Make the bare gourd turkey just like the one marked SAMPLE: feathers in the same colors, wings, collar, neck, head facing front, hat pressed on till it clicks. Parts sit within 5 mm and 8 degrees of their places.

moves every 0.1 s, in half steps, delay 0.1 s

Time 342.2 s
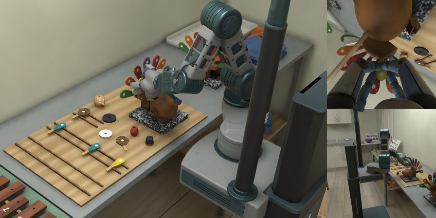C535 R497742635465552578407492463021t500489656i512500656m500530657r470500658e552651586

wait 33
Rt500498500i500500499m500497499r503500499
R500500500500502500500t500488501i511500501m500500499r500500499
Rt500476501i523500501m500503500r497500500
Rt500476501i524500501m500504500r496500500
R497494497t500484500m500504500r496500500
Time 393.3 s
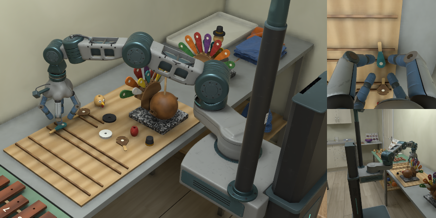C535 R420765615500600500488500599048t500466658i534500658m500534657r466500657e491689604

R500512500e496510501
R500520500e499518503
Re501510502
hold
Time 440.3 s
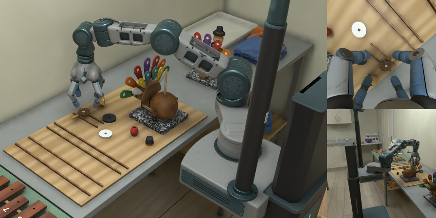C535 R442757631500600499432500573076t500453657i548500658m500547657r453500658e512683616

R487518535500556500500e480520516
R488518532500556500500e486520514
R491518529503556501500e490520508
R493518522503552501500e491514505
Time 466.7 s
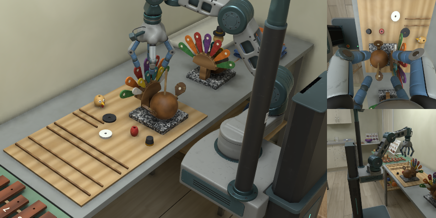C535 R496715623502600500490500599076t500453657i547500658m500547658r453500657e563659609

R411542454
R415552459
R420562463499498503500
R429572468
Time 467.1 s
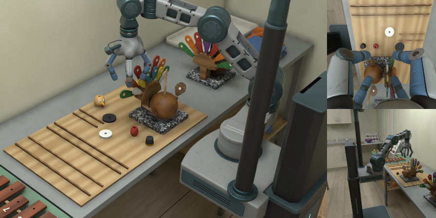C535 R479726614502600500489500599076t500453657i547500658m500547658r453500657e547669608

R437582474e439590501
R446590479
R456598484
R465602487
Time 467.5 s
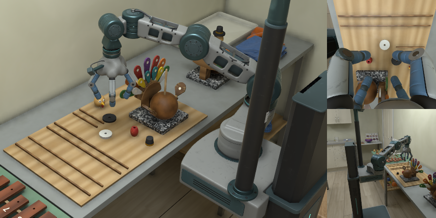C535 R467744609501600500489500599076t500453657i547500658m500547658r453500657e535687608

R476604492
R486604497
R494586500
R498558501
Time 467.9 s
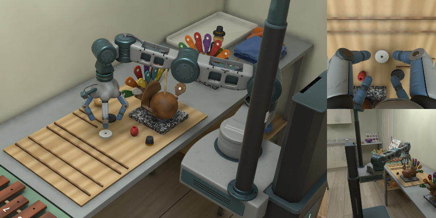C535 R463765608501600500489500599076t500453657i547500658m500547658r453500657e531708607

R500530500
R500510500501500502500
hold
hold
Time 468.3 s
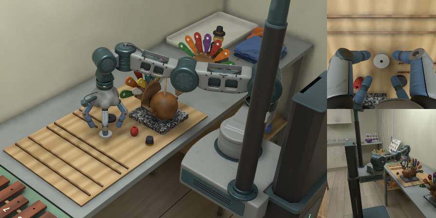C535 R463769608500600500489500599076t500453657i547500658m500547658r453500657e532712607

hold
R501516502t500505500i495500500m500495500r505500500
R501532502
R497536499498500501500t500505500i495500500m500495500r505500500
R500528500t500505500i495500500m500495500r505500500e517524481
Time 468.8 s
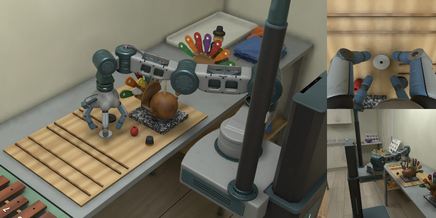C535 R463773608500600500489500599068t500457657i544500658m500544658r456500657e532717607

R503522501t500505500i495500500m500495500r505500500
R504514501t500505500i495500500m500495500r505500500e515502465
R500508500t500505500i495500500m500495500r505500500
Rt500505500i495500500m500495500r505500500
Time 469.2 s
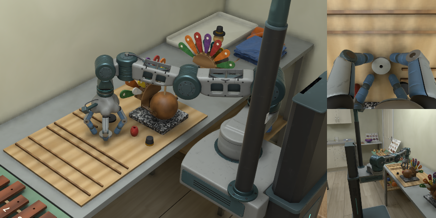C535 R463778608500600499489501599057t500462657i538500658m500538657r462500657e535716602

Rt500505500i495500500m500495500r505500500
Rt500505500i495500500m500495500r505500500
Rt500505500i495500500m500495500r505500500
Rt500505500i495500500m500495500r505500500
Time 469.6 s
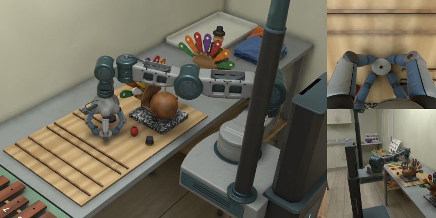C535 R463777608500600499489501599045t500469657i533500658m500533657r467500657e535716602

Rt500505500i495500500m500495500r505500500
Rt500499500i499500500m500499500r505500500
Rt500504498i493500497m500493497r506500497
Rt500505497i491500496m500491496r507500496
Rt500506498m500492497r506500497
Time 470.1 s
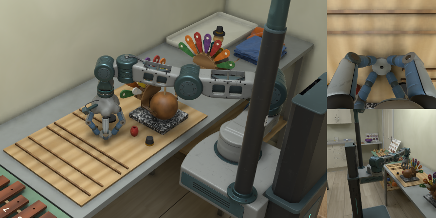C535 R463777608500600499489501599038t500472657i529500657m500528657r472500657e535716602

Ri494500498
Ri496500499m500496499r504500499
Rt500503500i496500499m500495499r504500499
Rt500503499i495500498m500495498r505500498
Rt500504499i493500498m500494498r506500498
Rt500504498i492500497m500492497r507500497
R500506500502500499500i491500496m500491496r509500496
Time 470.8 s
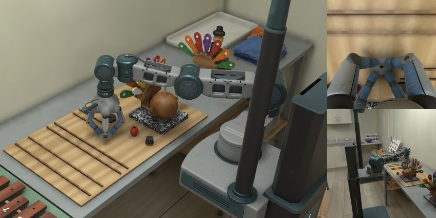C535 R463777608500600499489501599028t500477656i524500655m500524655r476500655e535716602

Rt500505498i490500496m500490496r510500496
Rt500506497i489500495m500489495r511500495
Rt500507497i488500494m500488494r512500495
R500502500
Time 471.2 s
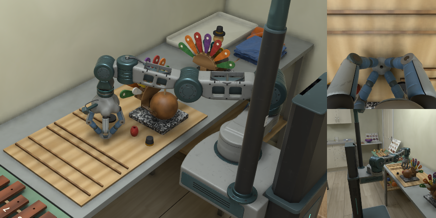C535 R463777608500600500489500599028t500477655i523500655m500524655r476500655e535719601

R502480499
R506452498
R524422489
R545412484
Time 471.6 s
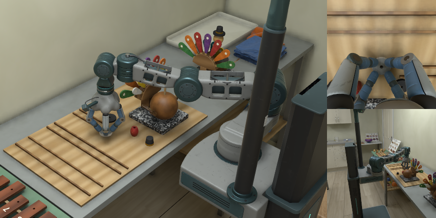C535 R464770608500600500489500599028t500477655i523500655m500524655r477500655e536715600

R568416488e568384482
R582424498e580370486
R593426509e579390495
R589428521e566406512
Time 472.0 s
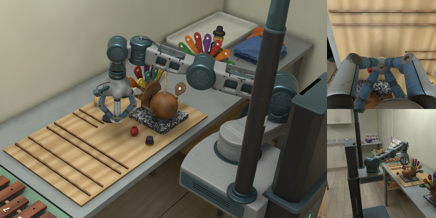C535 R478753606499600501489499599028t500477655i523500655m500523655r477500655e550696597

R584430537e559410523
R581430547e555412529
R576428551e553418528
R570430557e553418528
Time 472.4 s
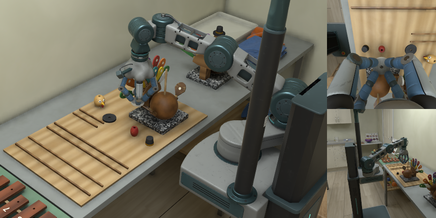C535 R495737614499600501489499599028t500477655i523500655m500523655r477500655e562680601

R566430563e551420530
R563432567
R560432570
R553440570
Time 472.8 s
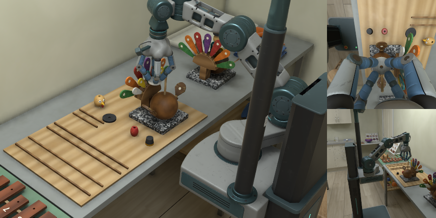C535 R509722628499600500489500599028t500477655i523500655m500523655r477500655e573665607

R539470554
R520500531
R509508512
hold
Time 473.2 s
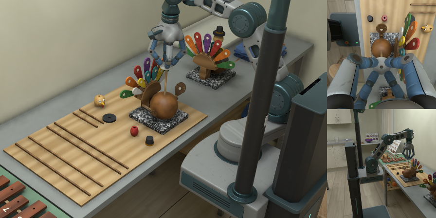C535 R516717637500600500489500599028t500477655i523500655m500523655r477500655e577661610

hold
hold
R497502499
R497506499501500497500
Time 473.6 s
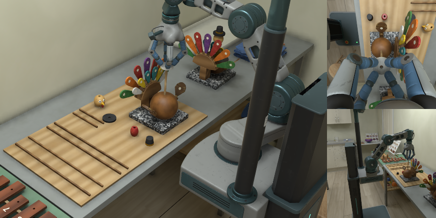C535 R516718638500600500489500599028t500477655i523500655m500523655r477500655e576662610

R497508499
R499506498500500500500
R500508500
R500510500
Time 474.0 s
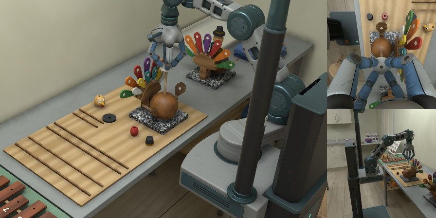C535 R515719637501600500489500599028t500477655i523500655m500523655r477500655e576663610

R500516500
R500522500
R500542500
R500562500
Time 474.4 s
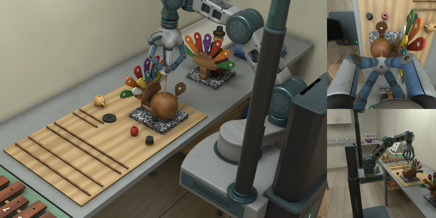C535 R515725638501600500489500599028t500477655i523500655m500523655r477500655e575669610

R500572500
R500574500
R500574500
R500570500
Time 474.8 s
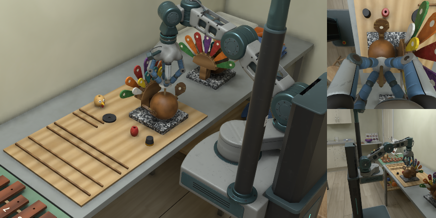C535 R515740638501600500489500599028t500477655i523500655m500523655r477500655e572684608

R500548500
R500524500
R500508500
hold
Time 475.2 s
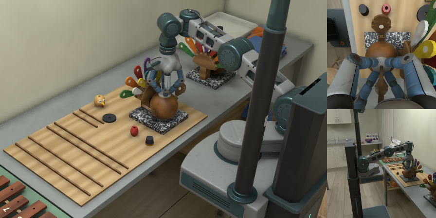C535 R515747638501600500489500599028t500477655i523500655m500523655r477500655e572691608

hold
Rt500505497i490500495m500490495r510500495
R500500500500502500500t500497500i500500499m500500499r500500499
R500494500t500488502i512500502m500512502r488500502
R500484500500500500500t500484502i516500502m500516502r484500502
R500466500500498500500t500487502
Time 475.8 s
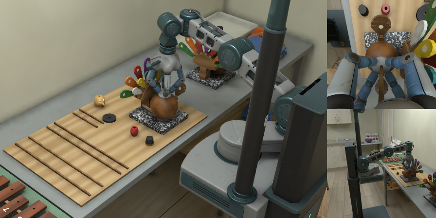C535 R515746637500600500490500599045t500467657i531500656m500531656r469500656e572689608

R500446500
R500420500
R499402496
R493400481
